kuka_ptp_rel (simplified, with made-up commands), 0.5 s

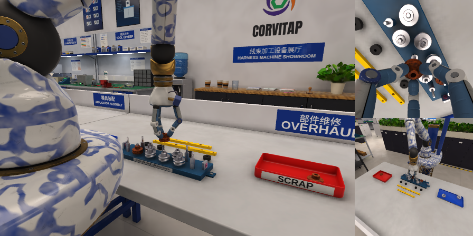R joints 36 36 45 123 -43 38 -80, 440 10 915, 0 0 -100, -50 87 0, 21, tips 0 -17 146, 16 9 146, -17 10 146. Torso joints 589. Base. Camera -94 -361 1111, 84 50 -22, 52 -86 0

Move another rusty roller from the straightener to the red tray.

PTP_REL {A1 12.07, A2 1.32, A3 1.72, A4 -7.45, A5 3.16, A6 6.21, A7 -16.32}
GRIP(6.3)
SET_thumb({thumb_x 0.0, thumb_y 4.9, thumb_z -1.9})
SET_index({index_x -5.1, index_y -3.1, index_z -3.9})
SET_middle({middle_x 5.0, middle_y -3.0, middle_z -3.0})
